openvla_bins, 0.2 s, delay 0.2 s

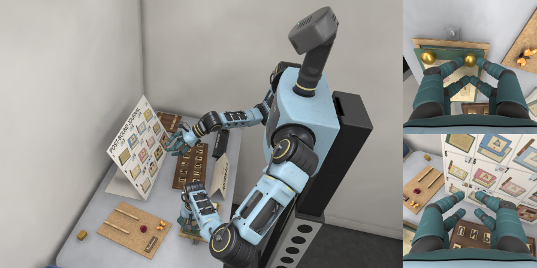R -131 64 1284, -81 52 28, -17 -65 74, 16, tips 19 -16 131, 19 16 131, -19 16 131, -19 -16 131. L -43 356 1183, -8 71 70, -99 -15 4, 17, tips 19 17 130, 19 -16 131, -19 -6 127, -19 6 127. Base. Camera 1083, 9 -76 -64

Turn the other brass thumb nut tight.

128 128 128 128 128 128 38 128 128 128 128 128 128 128 128 128 128 128 128 128 128 128 128 129 129 5 127 129 128 128 127 129 128 127 129 128 128 128 128 128 128
